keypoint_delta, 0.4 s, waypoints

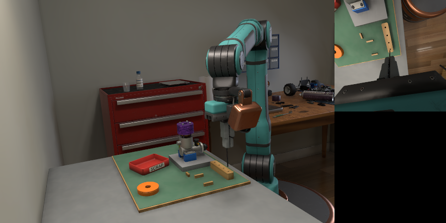R 149 256 749, 0 100 0, 94 0 35, 2. Camera 372, -2 20 98, 100 8 0

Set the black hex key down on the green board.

R500504499505501502497501498
